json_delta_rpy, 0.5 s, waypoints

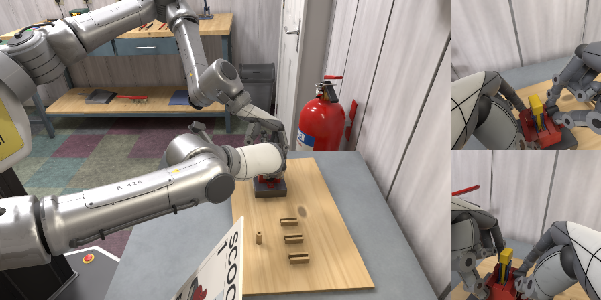R 692 330 84, 0 58 -81, 83 45 32, 0, tips 17 39 134, 18 61 136, 7 49 68, -12 46 60. L 668 373 67, 22 -36 -91, -86 -51 0, 30, tips 13 -19 134, 15 -80 135, 7 -48 68, -11 -47 60. Camera 866 -166 507, -42 70 -58, 88 48 -4

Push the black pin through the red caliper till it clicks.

{"right": {"position": {"x": -5.3, "y": 7.6, "z": -1.0}, "rotation": {"roll": 0.1, "pitch": 0.1, "yaw": 0.2}, "thumb": {"thumb_x": 4.0, "thumb_y": 23.9, "thumb_z": -9.9}, "index": {"index_x": 3.6, "index_y": -24.6, "index_z": -11.9}, "middle": {"middle_x": 0.0, "middle_y": -0.8, "middle_z": 0.1}, "ring": {"ring_x": 0.0, "ring_y": 0.1, "ring_z": 0.0}}, "left": {"position": {"x": 0.3, "y": -1.0, "z": 0.3}, "rotation": {"roll": -0.1, "pitch": 0.0, "yaw": 0.1}, "grip": 0.14, "thumb": {"thumb_x": -1.0, "thumb_y": -27.0, "thumb_z": -6.0}, "index": {"index_x": 3.7, "index_y": 26.0, "index_z": -6.9}, "middle": {"middle_x": 0.0, "middle_y": 0.0, "middle_z": -0.1}, "ring": {"ring_x": 0.0, "ring_y": -0.1, "ring_z": 0.0}}}
